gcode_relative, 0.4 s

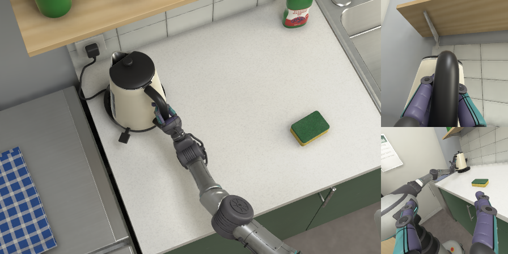R 361 -86 1121, -28 96 -7, 92 25 -29, 83, tips 0 -50 96, 8 49 97, -8 49 97. L 290 709 1109, 39 72 57, 88 -48 0, 0, tips 0 -12 90, 8 11 88, -8 15 87. Camera -337 330 2589, 37 17 -91, 40 -92 -1

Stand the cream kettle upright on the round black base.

T2 G91 G1 X1.4 Y1.2 Z1.8 A-0.2 B-0.2 C-0.8 S0.0
T2 M100 (index) 0.0 0.0 -1.0
